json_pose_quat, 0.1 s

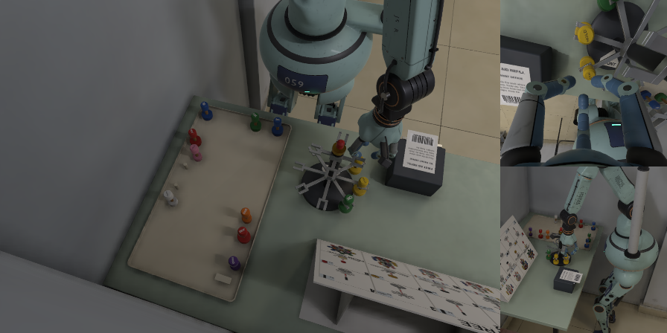R 288 214 901, -2 -5 -100, -27 -96 6, 29, tips 0 -23 147, 19 11 146, -19 11 146. Base. Camera 770 129 1677, -41 -20 -89, -32 95 -7
{"arm": {"position": [0.288, 0.214, 0.901], "rotation": [0.027, 0.990, -0.135, -0.004], "gripper": 0.029, "thumb": [0.000, -0.023, 0.147], "index": [0.019, 0.011, 0.146], "middle": [-0.019, 0.011, 0.146]}, "base": [0.000, 0.000, 0.000]}

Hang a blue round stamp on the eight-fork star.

{"arm": {"position": [0.259, 0.224, 0.941], "rotation": [0.028, 0.990, -0.135, -0.011], "gripper": 0.033, "thumb": [0.000, -0.025, 0.147], "index": [0.021, 0.012, 0.146], "middle": [-0.021, 0.012, 0.146]}}
